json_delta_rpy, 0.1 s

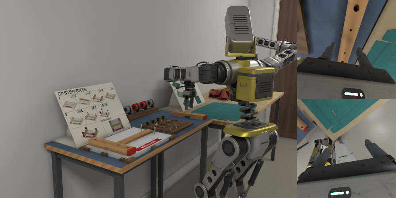R 292 -408 319, 0 0 -100, 0 -100 0, 110. L 472 -34 71, -1 0 -100, 41 -91 0, 66. Base. Camera -991 1247 506, 82 -53 -19, -54 -84 0

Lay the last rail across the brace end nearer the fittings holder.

{"left": {"position": {"x": 1.4, "y": -1.2, "z": -6.6}, "rotation": {"roll": 0.4, "pitch": -0.2, "yaw": 0.5}}}
